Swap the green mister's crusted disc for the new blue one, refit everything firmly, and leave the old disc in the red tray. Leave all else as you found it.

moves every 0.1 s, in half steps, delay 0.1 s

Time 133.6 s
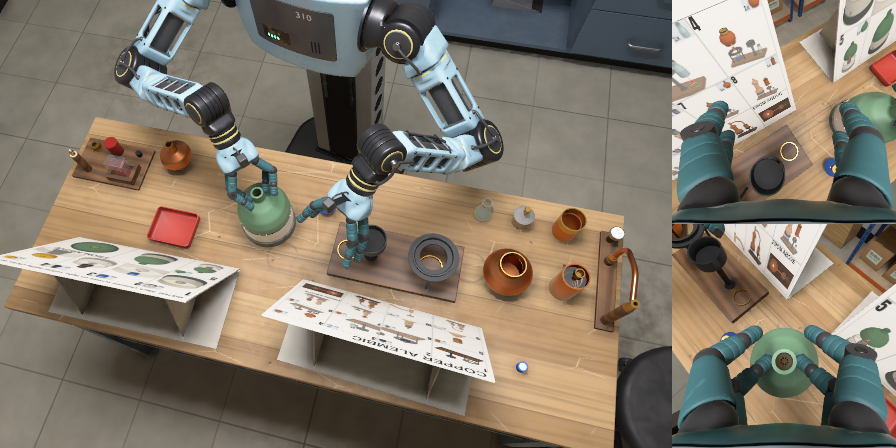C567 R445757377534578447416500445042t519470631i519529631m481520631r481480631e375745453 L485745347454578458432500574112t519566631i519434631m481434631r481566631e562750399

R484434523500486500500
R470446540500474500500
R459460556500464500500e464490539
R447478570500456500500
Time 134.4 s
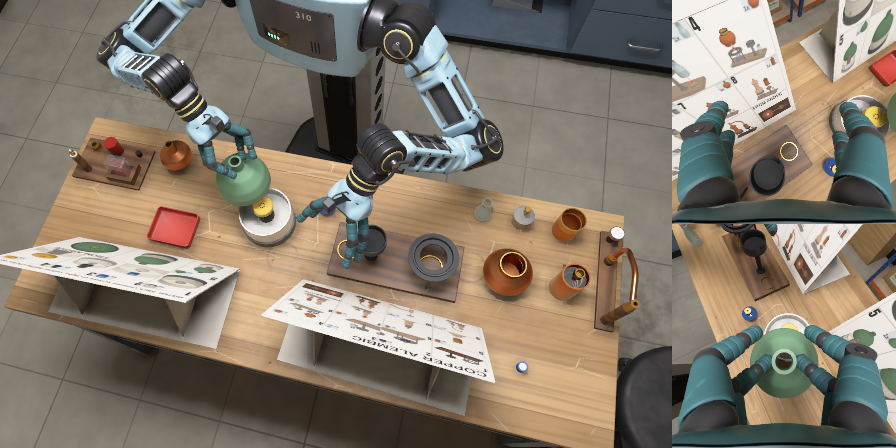C567 R435744392549578460437499422043t519470631i519529631m481520631r481480631e365741464 L485745347454578458432500574112t519566631i519434631m481434631r481566631e562750399

R446524574502456500500
R454546563502466500500
R464568551500476500500
R474588539
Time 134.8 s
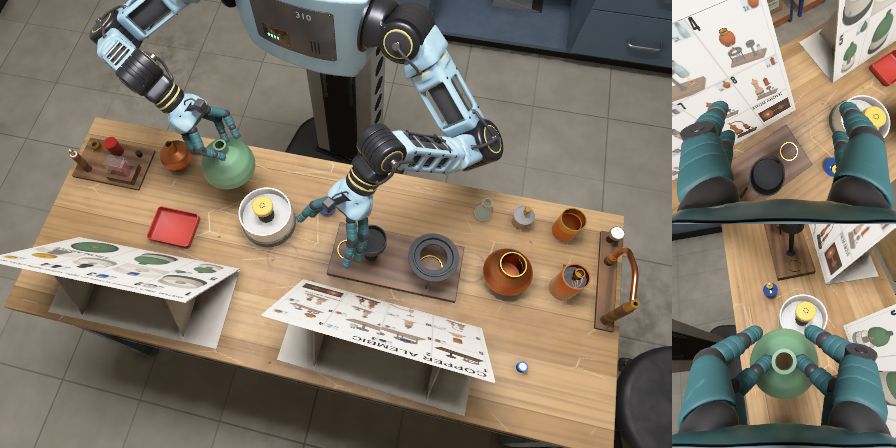C567 R426748404557577473458500409043t519470631i519529631m481520631r481480631e359740477 L485745347454578458432500574112t519566631i519434631m481434631r481566631e562750399

R482600527
R489602518
R496596511502498502500
R497580507
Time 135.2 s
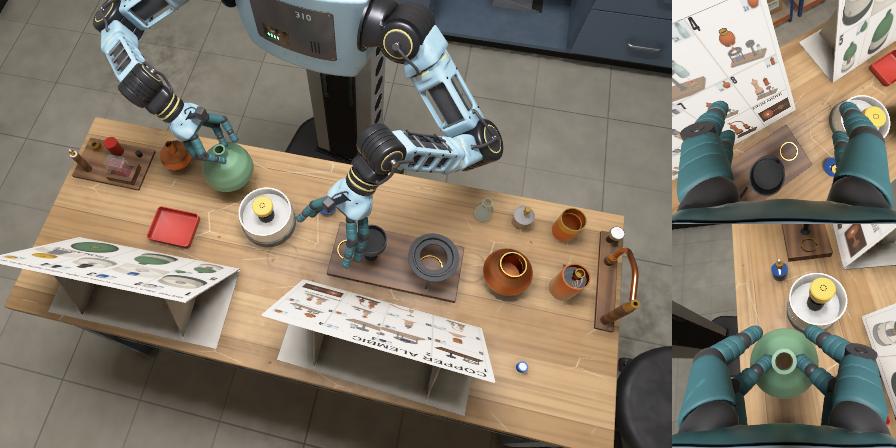C567 R422763408559577476463500407043t519470631i519529631m481520631r481480631e359742488 L485745347454578458432500574112t519566631i519434631m481434631r481566631e562750399

R499562504
R501542504
R501524504
R500512502
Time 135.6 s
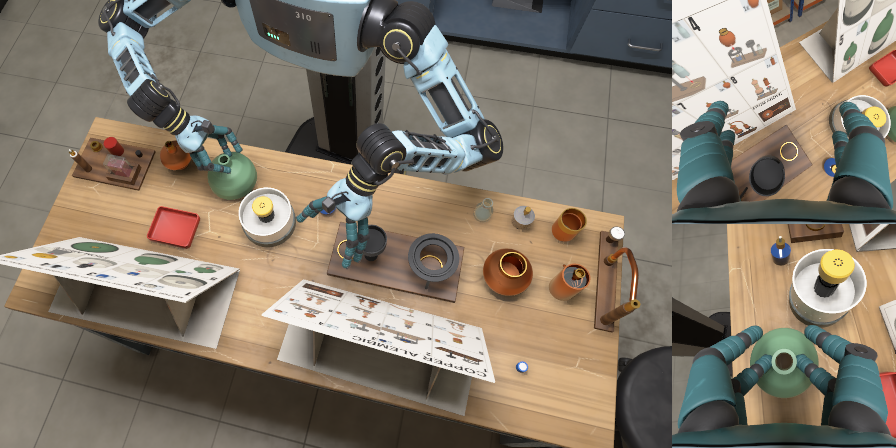C567 R422774409559578477464500407043t519470631i519529631m481520631r481480631e360745491 L485745347454578458432500574112t519566631i519434631m481434631r481566631e562750399

hold
hold
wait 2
Rm500509500r500491500
Rm500508500r500492500
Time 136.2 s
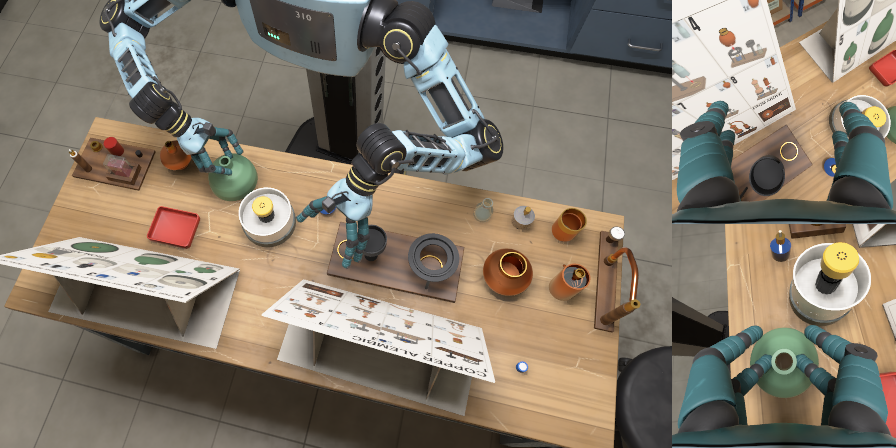C567 R422776409559578477464500407043t519470631i519529631m481520631r481480631e360745491 L485745347454578458432500574112t519566631i519434631m481434631r481566631e562750399

hold
Rm500509500r500491500
Rm500505500r500495500
Rm500502500r500498500
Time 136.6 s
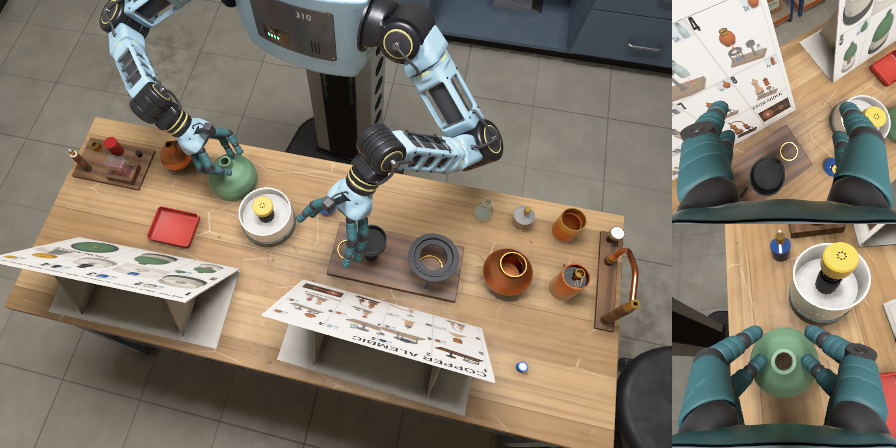C567 R422776409559578477464500407043t519470631i519529631m481530631r481470631e360745491 L485745347454578458432500574112t519566631i519434631m481434631r481566631e562750399

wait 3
R500492502t500497500i500503500m500502500r500498500
R500482502500502500500
R502468502506508501500i500503500
R504456499514520502500
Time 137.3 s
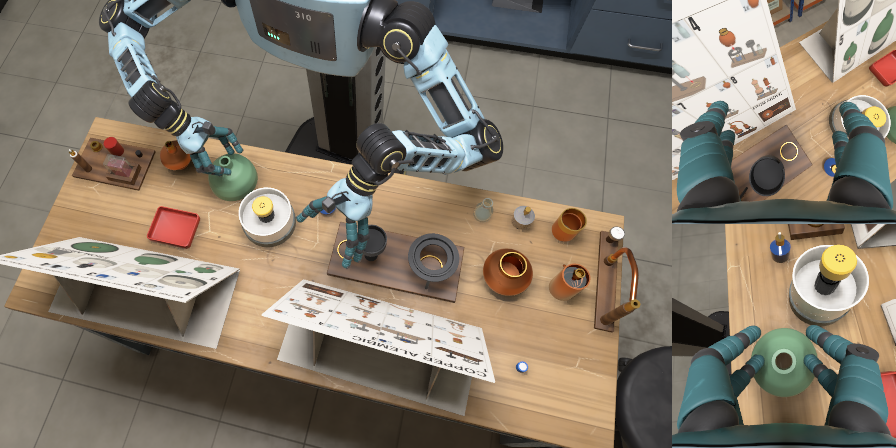C567 R422774409558578477463500407047t519468631i519531631m481531631r481469631e360745491 L485745347454578458432500574112t519566631i519434631m481434631r481566631e562750399

R506452497529536503500
R509454492541554503500
R512464488554574505500
R515474483560588506500
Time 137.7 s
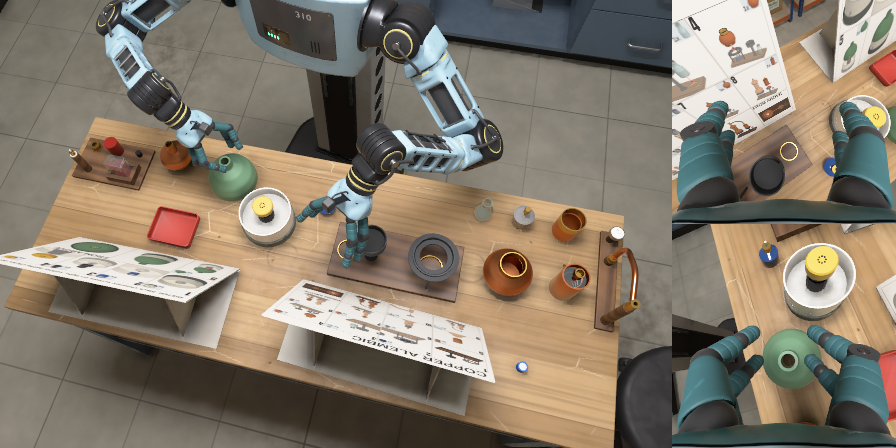C567 R423767408552583479444514418048t519468631i519532631m481532631r481468631e360744486 L485745347454578458432500574112t519566631i519434631m481434631r481566631e562750399

R521484478560598508500
R522492474559604510500e533508407
R524496472557610511500
R526496471553612511500e537492408
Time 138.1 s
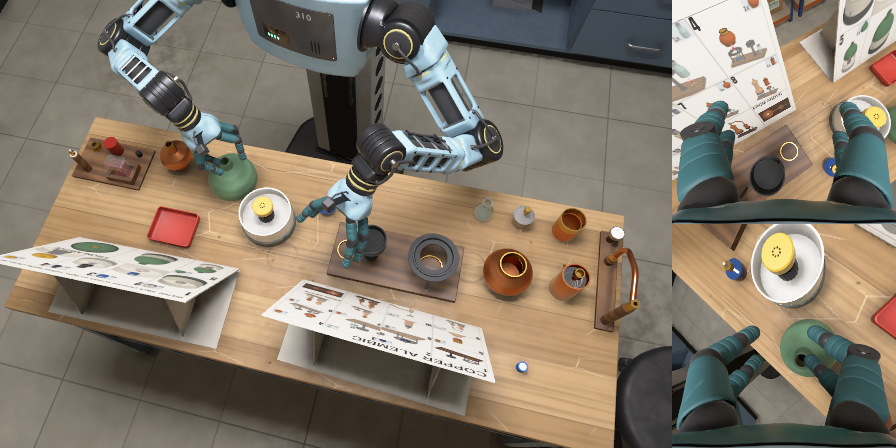C567 R425765404538591484411531467048t519467631i519532631m481532631r481468631e363744473 L485745347454578458432500574112t519566631i519434631m481434631r481566631e562750399

R526496471547614512500e530474412
R526496471543616513500e521454417
R525498469538620512500e518444424
R525498469535624512500e518438428
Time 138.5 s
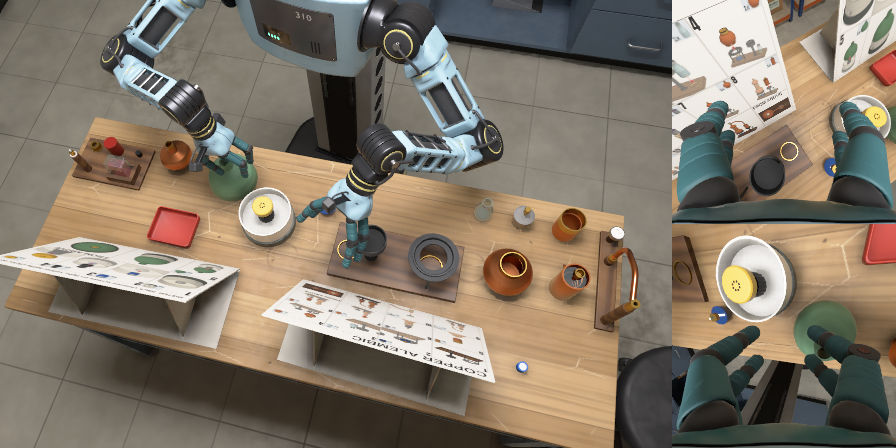C567 R429765400523597491409525534048t519467631i519532631m481532631r481468631e368741458 L485745347454578458432500574112t519566631i519434631m481434631r481566631e562750399

R525498469530628511500e521438434
R523498470526630510500e526448441
R525496469522632510500e531450444
R525498467520632511500e534458450
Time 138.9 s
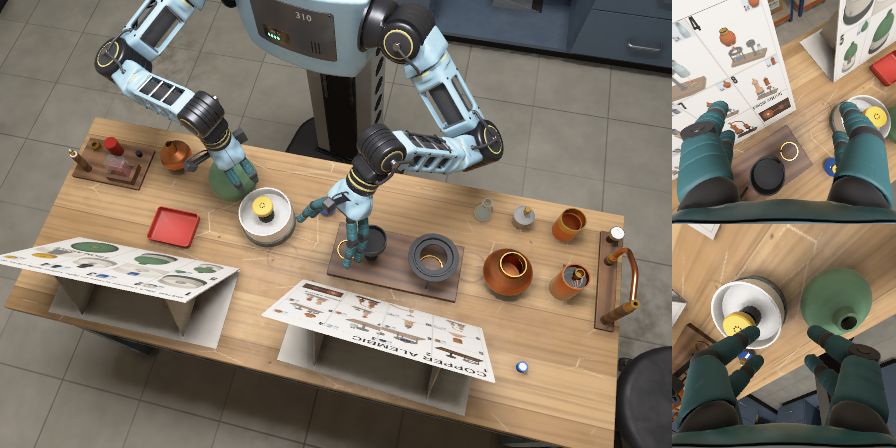C567 R433765394512599496454509588048t519467631i519532631m481532631r481468631e371732447 L485745347454578458432500574112t519566631i519434631m481434631r481566631e562750399

R525498467516634509500e535458454
R525498467514636508500e537464457
R525498467509638507500
R525498467505640505500
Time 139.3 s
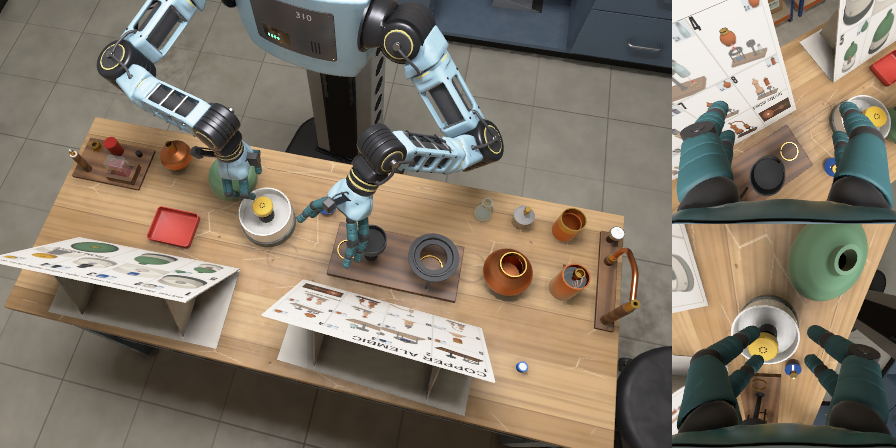C567 R437765389504600500526499596048t519467631i519532631m481532631r481468631e377725439 L485745347454578458432500574112t519566631i519434631m481434631r481566631e562750399

R525500467503638506500
R525504469503632504500
R522510472501614504500
R520514476500592502500
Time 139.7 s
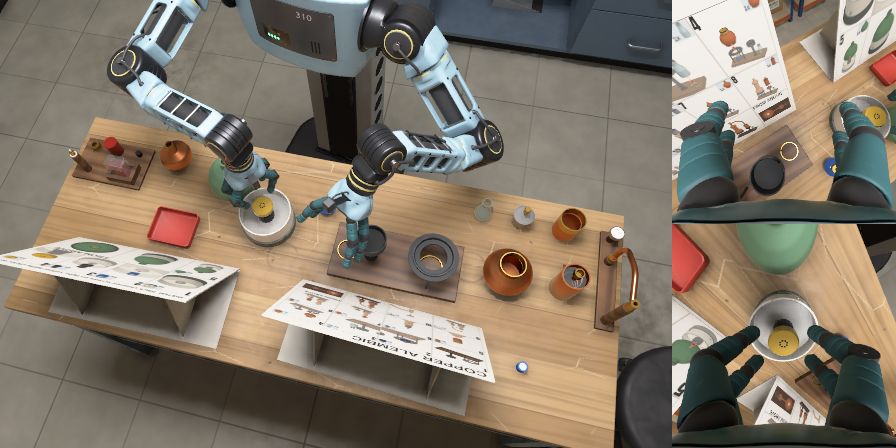C567 R441765383501600500585499552048t519467631i519532631m481532631r481468631e384724434 L485745347454578458432500574112t519566631i519434631m481434631r481566631e562750399

R513518484498562502500
R510516490498536500500
R503512495498518500500
hold
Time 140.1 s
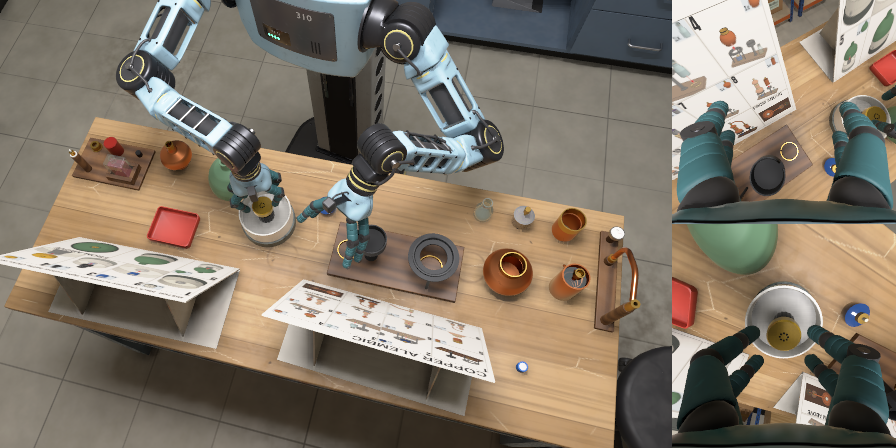C567 R444768380500600500598500520048t519467631i519532631m481532631r481468631e389725432 L485745347454578458432500574112t519566631i519434631m481434631r481566631e562750399

hold
hold
hold
R500508502500502500500
R500518502500504500500
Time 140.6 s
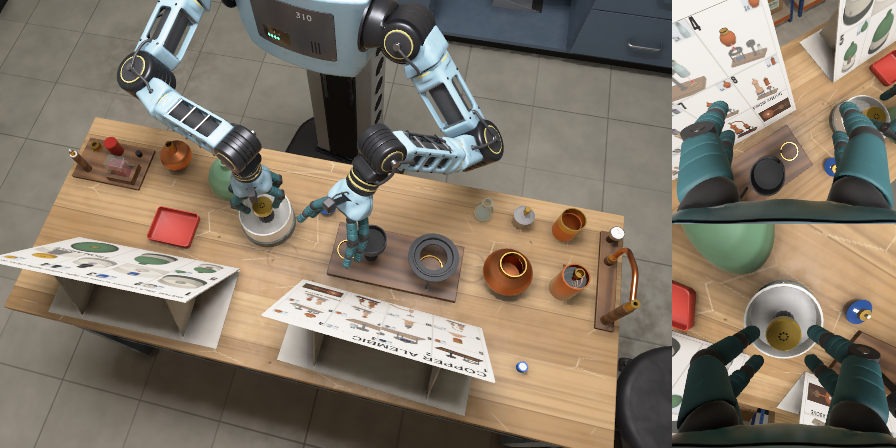C567 R444769380500600500598500518048t519467631i519532631m481532631r481468631e389726432 L485745347454578458432500574112t519566631i519434631m481434631r481566631e562750399

R500536502500514500500
R500550502500522500500
R500560502500532500500
R498562502500538500500
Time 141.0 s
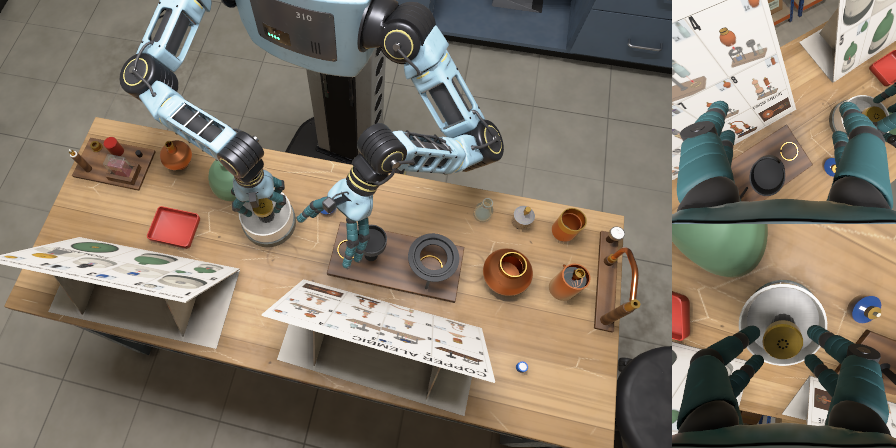C567 R444775380500600500600500510048t519467631i519532631m481532631r481468631e389728433 L485745347454578458432500574112t519566631i519434631m481434631r481566631e562750399

R499556504498536500500
R498546502498530500500
R498530502498520500500
hold
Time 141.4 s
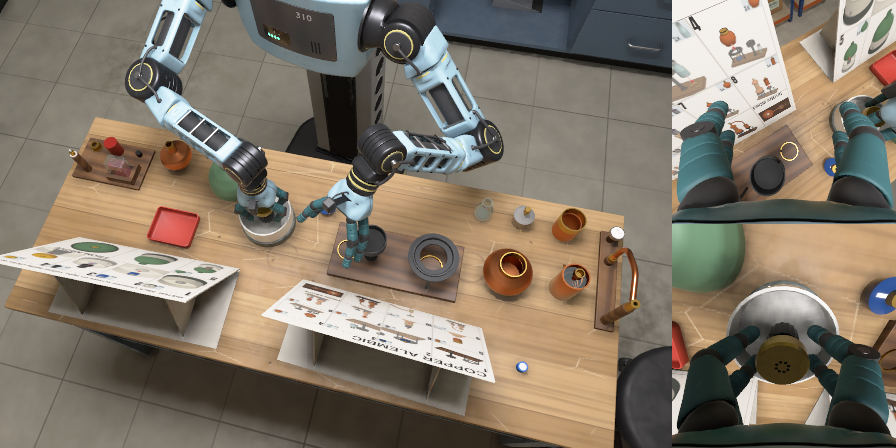C567 R444784380500600500600500491048t519467631i519532631m481532631r481468631e390732434 L485745347454578458432500574112t519566631i519434631m481434631r481566631e562750399

hold
hold
hold
R501498504500498500500t500505500i500495500m500495500r500505500
hold
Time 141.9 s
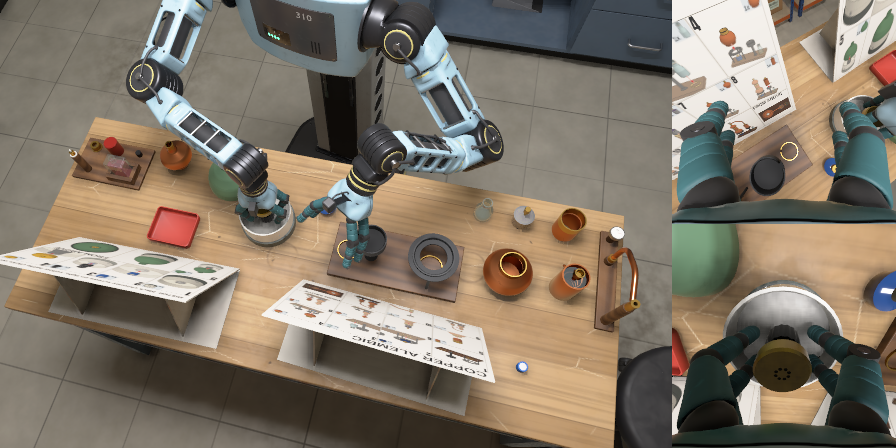C567 R444785380500600500599500488048t519468631i519532631m481532631r481468631e390733434 L485745347454578458432500574112t519566631i519434631m481434631r481566631e562750399

R500498502500496500500t500505500
R498498502500496498500t500505500i500495500m500495500r500504500
R498498502500494498500t500505500i500495500m500495500r500504500
Rt500505500i500495500r500504500
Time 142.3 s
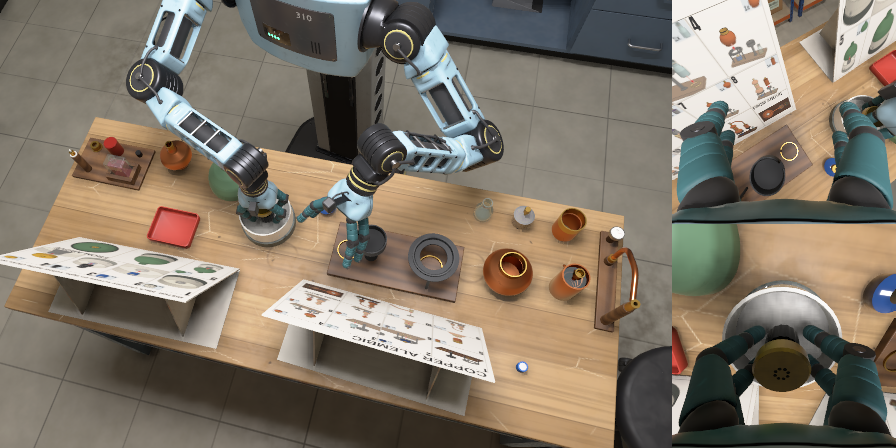C567 R444785380500600500599500490036t519474631i519527631m481526631r481473631e390733434 L485745347454578458432500574112t519566631i519434631m481434631r481566631e562750399

R498500502500496500500t500505500i500495500m500496500r500504500
R500500502500496500500t500505500i500495500m500496500r500504500
R500500502500494500500t500505500i500495500m500496500r500504500
Rt500501500i500495500m500496500r500504500
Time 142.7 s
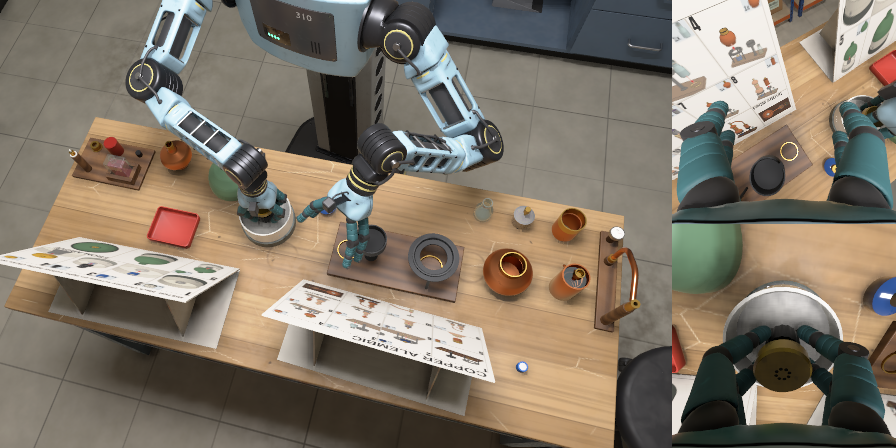C567 R444785380500600500600500492025t519480631i519521631m481522631r481478631e390733434 L485745347454578458432500574112t519566631i519434631m481434631r481566631e562750399

R500498502500496500500t500499500i500495500m500496500r500504500
R500498502500496500500i500495500m500496500r500504500
R498498502500492500500i500501500m500496500r500499500
R498500502500484500500i500501500m500496500r500499500
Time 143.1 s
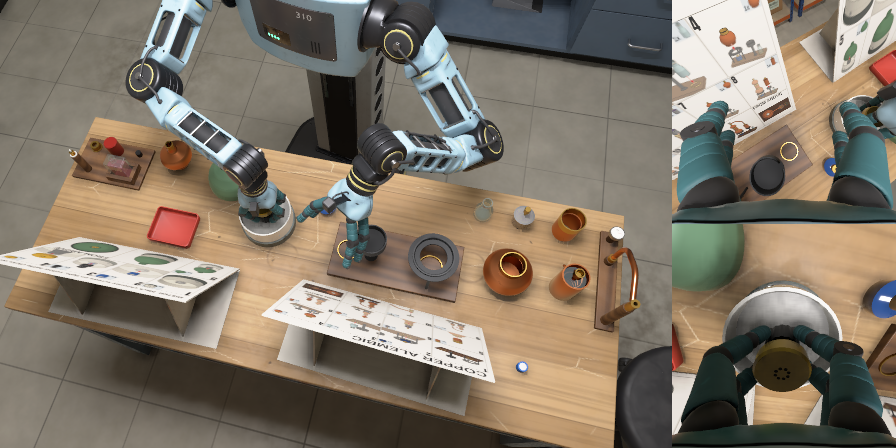C567 R444785380500600500600500495022t519479631i519517631m481517631r481480631e390733434 L485745347454578458432500574112t519566631i519434631m481434631r481566631e562750399

R498500502500456500500m500498500
R498500502500424500500t500506498i500491497m500494498r500508498
R498498502498390500500t500511497i500483494m500487495r500516495
R498498502498366500500t500514495i500478491m500482492r500521492
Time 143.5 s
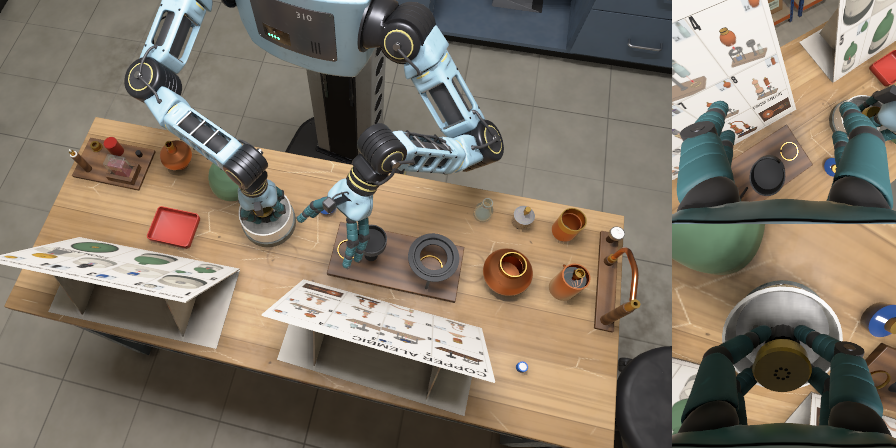C567 R444785380500600500597500522021t519480631i519517631m481515631r481481631e390732434 L485745347454578458432500574112t519566631i519434631m481434631r481566631e562750399

R498498502500352500500i500480492r500518493
R500498502500346500500
R500498500500344500500
R500498500498344500500t499510496m500483492
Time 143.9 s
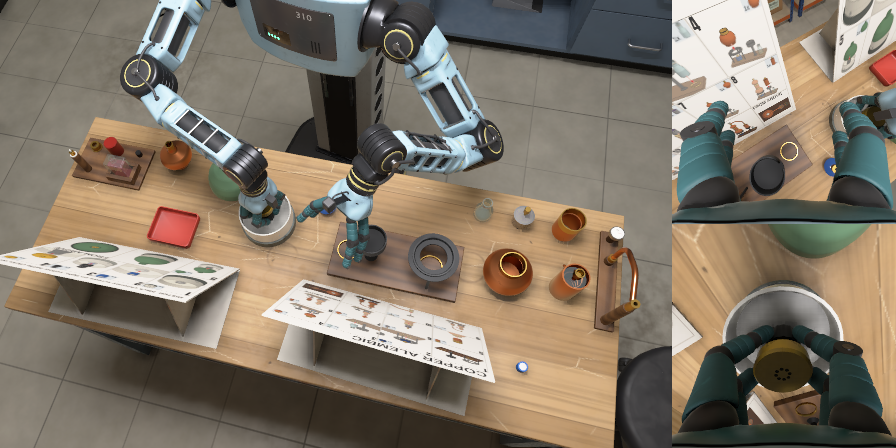C567 R444785380500600500551500586018t519482630i519516631m481514630r481483630e389729433 L485745347454578458432500574112t519566631i519434631m481434631r481566631e562750399

R500496500498344500500
R500498500498344500500
R500498500498342500500
R500498500500342500500
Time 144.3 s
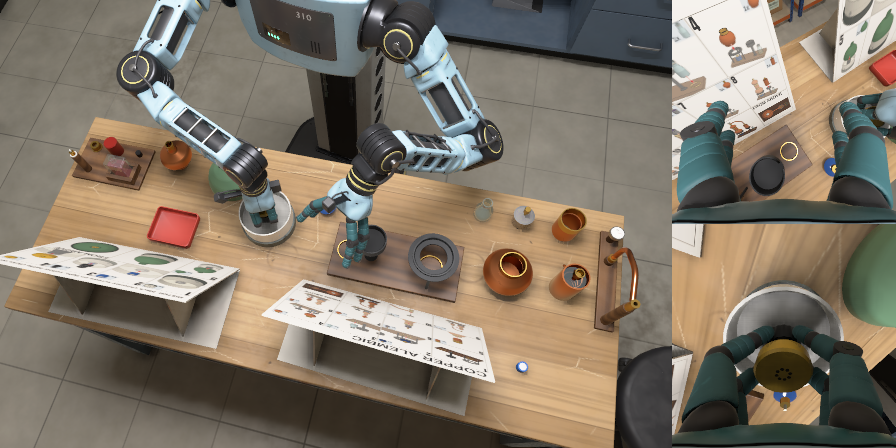C567 R444785380500600500467500594018t519482630i519517631m481514630r481484630e388726432 L485745347454578458432500574112t519566631i519434631m481434631r481566631e562750399

R500496500500344500500
R502498500500344500500
R502498500498344498500
R502498500498342498500
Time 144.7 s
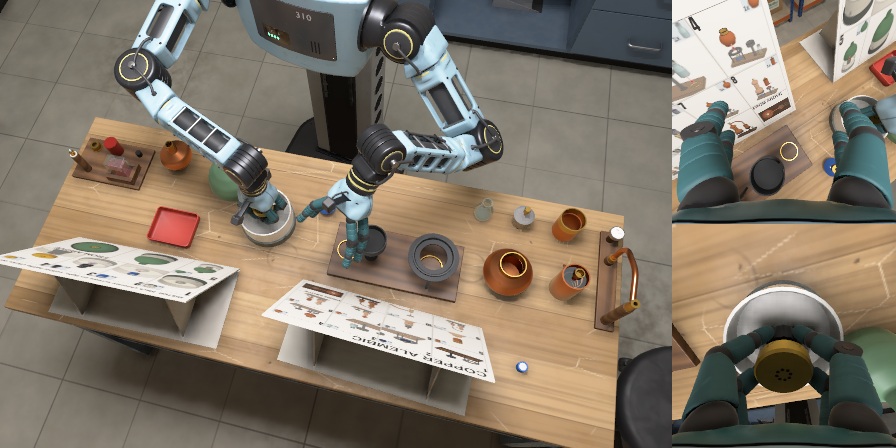C567 R444785380499600500407499535018t519483630i519517631m481515630r481484630e388723432 L485745347454578458432500574112t519566631i519434631m481434631r481566631e562750399

R502498500500342498500
R502498500500344500500
R504498499500344500500
R504498499500344500500t500510497i500479491
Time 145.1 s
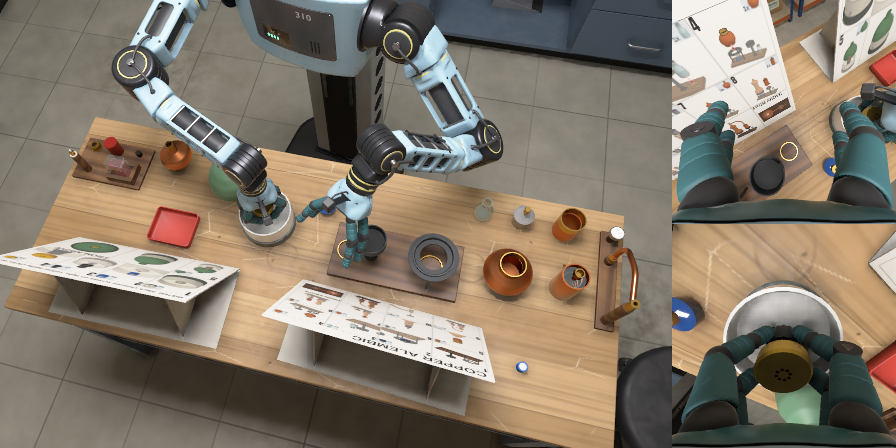C567 R443785380500600500413500451018t519482630i519516631m481515630r481483630e388721431 L485745347454578458432500574112t519566631i519434631m481434631r481566631e562750399

R504498501500342498500
R504498501500350498500
R504498501500392498500
R504498501500438500500
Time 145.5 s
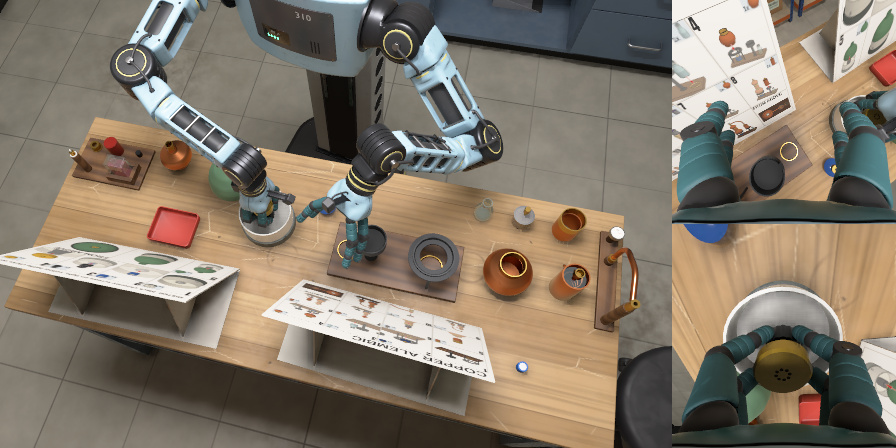C567 R443785380500600500479500402017t519482630i519516631m481514630r481483630e388719431 L485745347454578458432500574112t519566631i519434631m481434631r481566631e562750399

hold
R503498504
hold
hold
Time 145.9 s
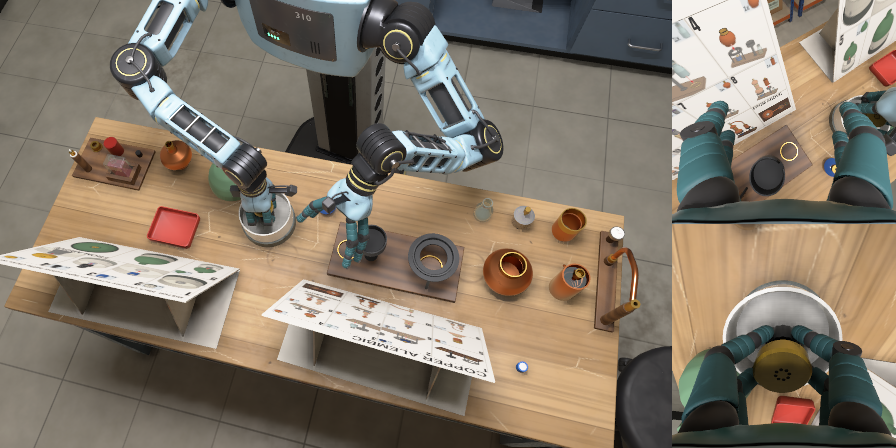C567 R443785379500600500497500400017t519482630i519516631m481514630r481483630e388719431 L485745347454578458432500574112t519566631i519434631m481434631r481566631e562750399

R500498502
hold
hold
hold
R500498502500500500500
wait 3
Rt499510497i501481492m501484493
R501498504500502500500t500505499i500491497m500492497r500508497
R503498504500504500500t500499500i500501500m500501500r500499500
R503498504500506500500t500498500i500502500m500502500r500498500
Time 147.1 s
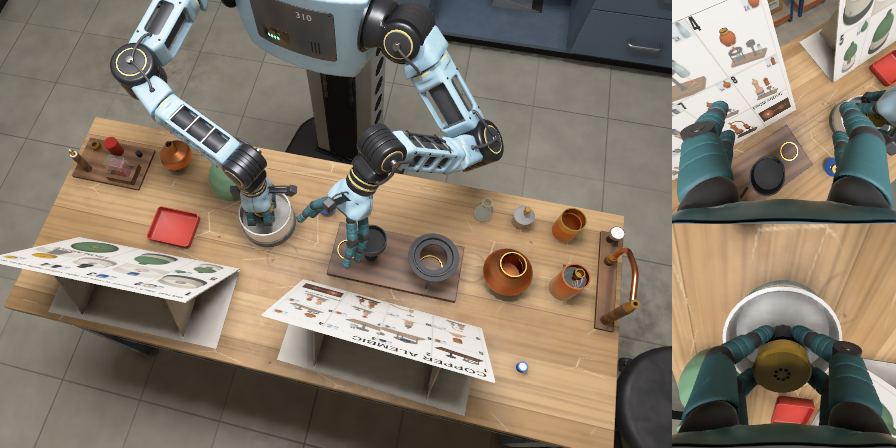C567 R443785379500600500497500400018t519482631i519516631m481514630r481483630e388719431 L485745347454578458432500574112t519566631i519434631m481434631r481566631e562750399

R503498504500510500500t500496500i500504500m500504500r500496500
R503498504500520500500t500495500i500507500m500508500r500495500
R503500504500536500500t500495500i500508500m500509500r500494500
R501500504500574500500t499498500i500505500m500509500r500496500
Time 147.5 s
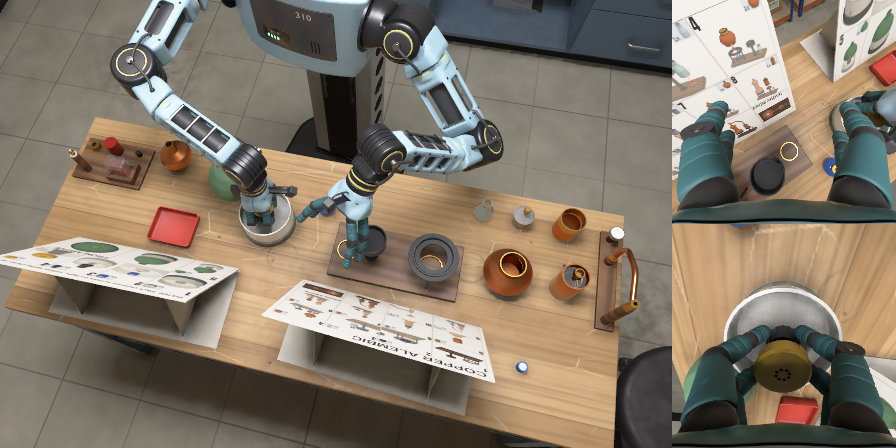C567 R444785380500600500491500400026t519478631i519520631m481519630r481479631e388719431 L485745347454578458432500574112t519566631i519434631m481434631r481566631e562750399

R498500502500610500500m500504500r500498500
R498498502500638500500m500501500
R498498502498650500500m500499500
R500498502498656500500
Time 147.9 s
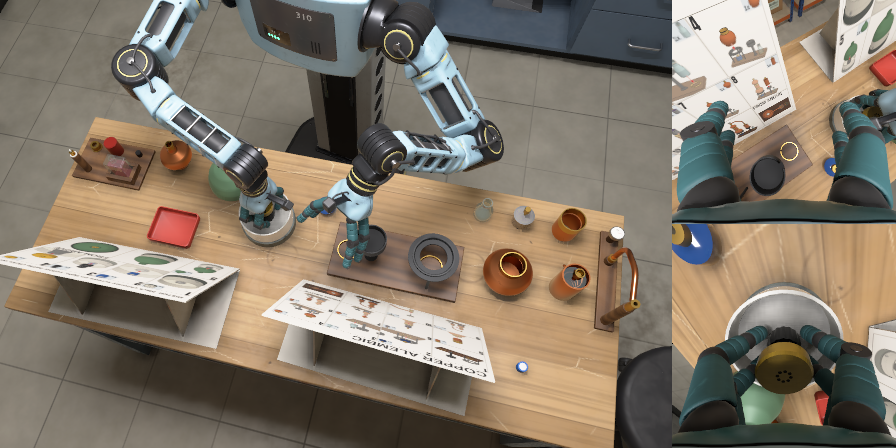C567 R444785380500600500444500417033t518475631i519525631m481526631r481475631e388720431 L485745347454578458432500574112t519566631i519434631m481434631r481566631e562750399

R498500502498658500500
R498500502500658500500
R498500502500658500500
R498498502500658500500
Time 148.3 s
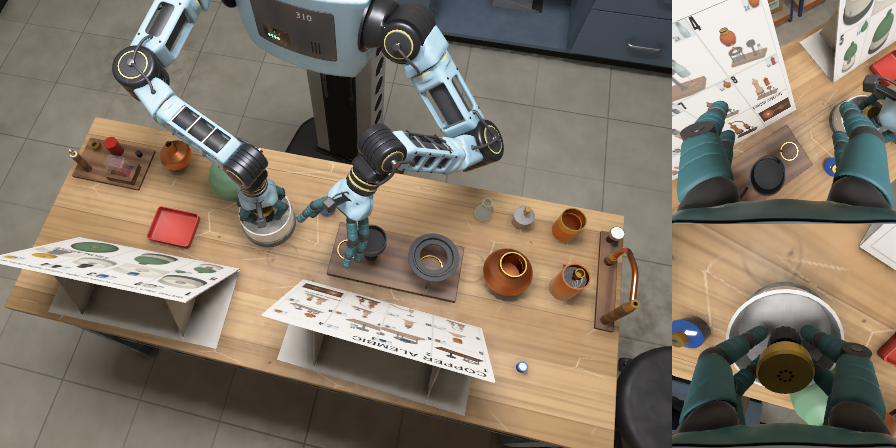C567 R444785380500600500400500490033t518476631i519525631m481525631r481475631e388721431 L485745347454578458432500574112t519566631i519434631m481434631r481566631e562750399

R500498502498658500500
R501498504498656500500
R501500504500656500500
R498498502500658500500
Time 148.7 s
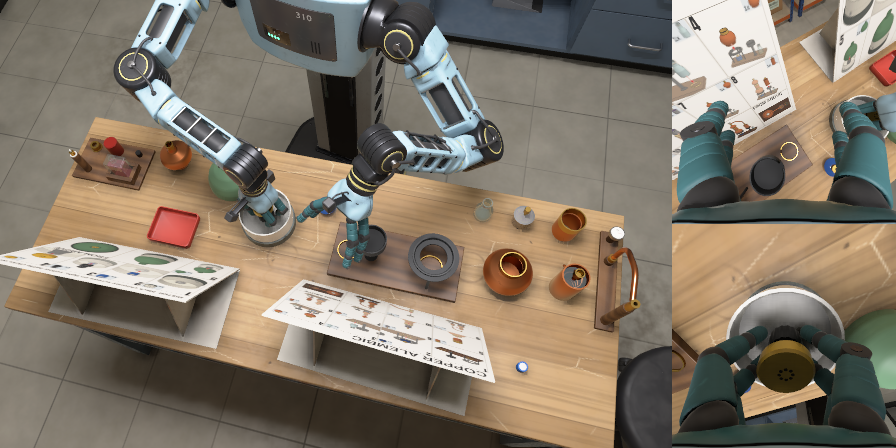C567 R444785380500600500429500570033t518476631i519525631m481525631r481475631e388723432 L485745347454578458432500574112t519566631i519434631m481434631r481566631e562750399

R498500502500658500500
R498500502500658500500
R500500502500658500500
R498498502500658500500
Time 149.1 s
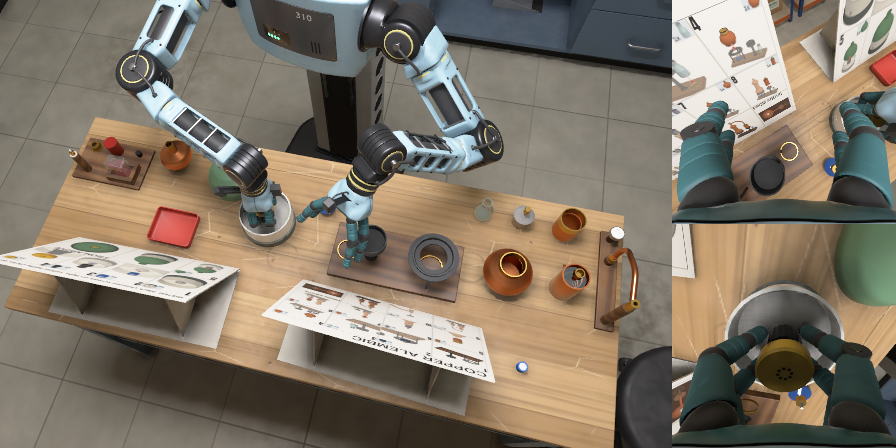C567 R444785380500600500509500600033t518476631i519525631m481525631r481475631e388725432 L485745347454578458432500574112t519566631i519434631m481434631r481566631e562750399

R500500502500650500500
R500498502500608500500
R498498502500562500500
hold
